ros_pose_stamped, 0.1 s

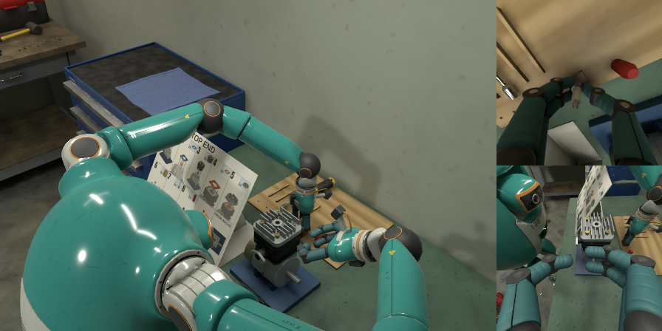R 319 -217 288, -7 83 -56, 100 7 -1, 16, tips 0 -17 129, 12 16 130, -12 16 131. L 540 -7 40, 2 1 -100, -50 -86 -2, 8, tips 0 13 145, 12 -13 147, -12 -12 146. Base. Camera -235 -659 1017, 52 61 -60, 76 -65 0
right_pose: {position: {x: 0.3194, y: -0.2167, z: 0.2878}, orientation: {x: -0.603, y: -0.644, z: -0.316, w: 0.348}}
right_gripper: {position: 0.0155}
right_thumb: {thumb_x: 0.0000, thumb_y: -0.0169, thumb_z: 0.1292}
right_index: {index_x: 0.0115, index_y: 0.0155, index_z: 0.1303}
right_middle: {middle_x: -0.0115, middle_y: 0.0159, middle_z: 0.1305}
left_pose: {position: {x: 0.5398, y: -0.0069, z: 0.0397}, orientation: {x: -0.966, y: 0.260, z: -0.006, w: 0.008}}
left_gripper: {position: 0.0084}
left_thumb: {thumb_x: 0.0000, thumb_y: 0.0131, thumb_z: 0.1452}
left_index: {index_x: 0.0115, index_y: -0.0129, index_z: 0.1465}
left_middle: {middle_x: -0.0115, middle_y: -0.0119, middle_z: 0.1464}
base: {forward: 0.0000, left: 0.0000, turn_left: 0.000}

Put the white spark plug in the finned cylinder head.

right_pose: {position: {x: 0.3194, y: -0.2168, z: 0.2876}, orientation: {x: -0.603, y: -0.644, z: -0.316, w: 0.348}}
right_gripper: {position: 0.0157}
right_thumb: {thumb_x: 0.0000, thumb_y: -0.0177, thumb_z: 0.1293}
right_index: {index_x: 0.0115, index_y: 0.0159, index_z: 0.1302}
right_middle: {middle_x: -0.0115, middle_y: 0.0160, middle_z: 0.1305}
left_pose: {position: {x: 0.5398, y: -0.0069, z: 0.0399}, orientation: {x: -0.966, y: 0.260, z: -0.006, w: 0.008}}
left_gripper: {position: 0.0000}
left_thumb: {thumb_x: 0.0000, thumb_y: 0.0058, thumb_z: 0.1422}
left_index: {index_x: 0.0115, index_y: -0.0078, index_z: 0.1445}
left_middle: {middle_x: -0.0115, middle_y: -0.0077, middle_z: 0.1447}
base: {forward: 0.0001, left: 0.0000, turn_left: 0.000}
